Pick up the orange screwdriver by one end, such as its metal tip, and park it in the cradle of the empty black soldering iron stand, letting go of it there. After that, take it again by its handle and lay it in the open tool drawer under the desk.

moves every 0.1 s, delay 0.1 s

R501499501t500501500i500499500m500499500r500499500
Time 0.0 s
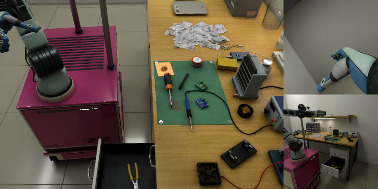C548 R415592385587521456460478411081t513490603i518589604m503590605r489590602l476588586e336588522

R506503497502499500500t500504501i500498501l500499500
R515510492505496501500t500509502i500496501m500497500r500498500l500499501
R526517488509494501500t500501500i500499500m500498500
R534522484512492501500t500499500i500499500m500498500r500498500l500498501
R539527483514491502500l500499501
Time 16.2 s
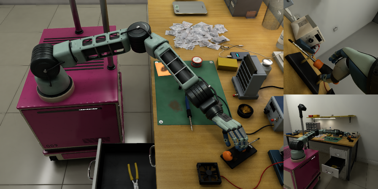C548 R579682357523573435557436448044t513512604i518569606m504569605r489569603l477570592e493661486

R502506494t500503500i500498500m500499500
R500502497t499496500m500498500e501506496
R499500499t499492501e501505499
Re500502500
Rt499503500i500495500m500496500r500495500l500497500
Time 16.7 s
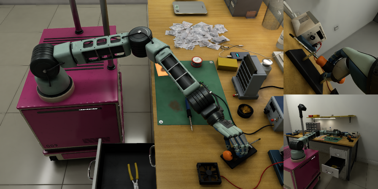C548 R580686353523573435557436448038t513515604i518566606m504566605r489566603l477568592e494665483

Rt499505500m500495500r500494500l500496500
Ri500494500r500494499l500496500
Rt500504500i500494500m499495500r500494499l500496500
Rt500504500i500494500m499495500r500494500l500496500
Rt500504500i500494500l500496500
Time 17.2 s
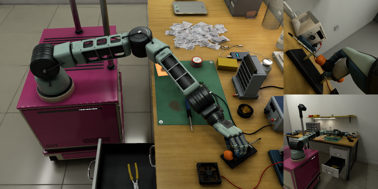C548 R580686353523573435557436448028t513519605i518559606m504560605r489559602l477563592e494665483

Rt499499500i500498500m500495500r501500500l500495500
Rm500495500l500495500
Rt500508498i500495498m501499499r500498499l500492500
Rt501520495i500489497m501498499
Rt502528491i499486496m501495498
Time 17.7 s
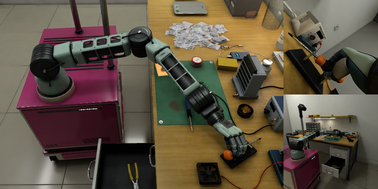C548 R580686353523573435557436448024t513519605i518555605m503556605r490556602l476554592e494665483

Rt502526491m500494498r500497499
Ri499485495m500493497
Rt502525491i500484494r501496499
hold
Rt502526491
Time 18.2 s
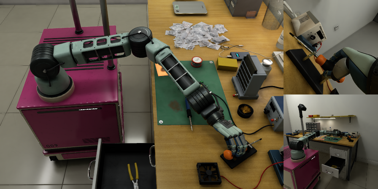C548 R580686353523573435557436449022t513521604i517555605m503556605r489556602l476552592e494665483

Rt502527490i499484495
R499496501t502528490
R498488500t502528489m500493498
R495477499e497483499
R488465499500500502500e495474501
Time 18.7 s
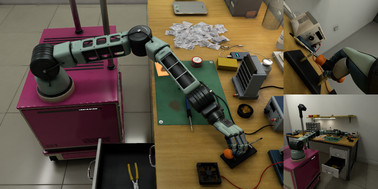C548 R579683353522573435557436449022t513521604i517555606m503556605r490556602l476551592e494663483

R480459500500500505500i500483494e492467504
R467464504501499509500e490466511
R456474508503499514500e488468517
R450486510504499516500e487471519
R446495511505498517500e487473518
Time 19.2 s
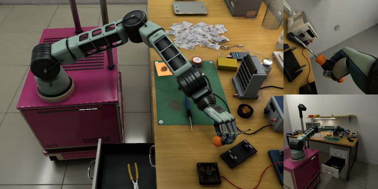C548 R563667354510577437567448448022t514522604i517556606m503556605r490556602l476551592e489647488

R446499512507498517500e487474515
R447499512509498517500e487475512
R447499511510498516500
R448499511511498515500
R447499511512498514500
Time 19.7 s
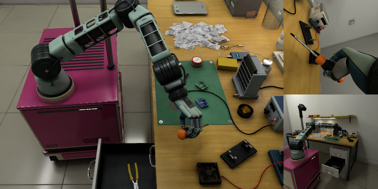C548 R533667360487585449581479446022t514522604i517556606m503556605r490556602l476551592e482632495

R448499511513498513500
R447501511514497512500
R447503511515497511500
R448507510515497509500
R449512509515496508500
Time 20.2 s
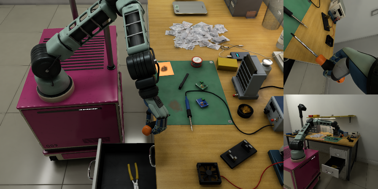C548 R503669366469590470585512449022t514522604i517556606m503556605r490556602l476551592e473617494

R450518509515496506500t500527490
R453524509514496505500
R457531508514496503500
R462536507513496502500
R468542505511495501500e499495472
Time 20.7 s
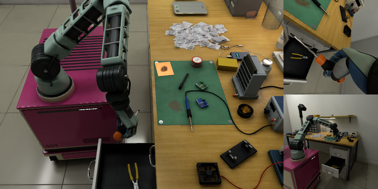C548 R477684371462592492587533462022t513522604i517556606m503556605r490556602l476551592e466606485

R474546504510495499500e503500469
R479550503509495498500e504503465
R484551503507494497500e506507464
R489552502505494495500e508511464
R492553501503494494500e510516463
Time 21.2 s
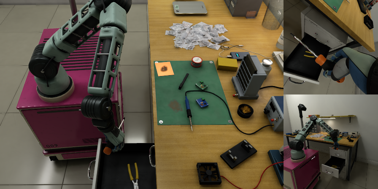C548 R466711373465593504591535478022t513522604i517556606m503556605r490556602l476551592e468606467

R493553500502494494500e512521463
R494553500501494494500e513525464
R494552501500496495500e515530469
R495548501500498497500e516533474
R496541501e514531480
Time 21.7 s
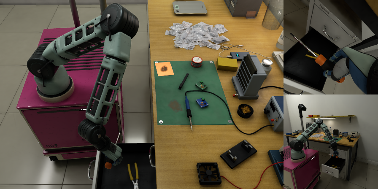C548 R463741373473596503596527487022t513522604i517556606m503556605r490556602l476551592e475619448

R496536501e512528484
R497527500e509522489
R498519500e507517492
R499509500
hold
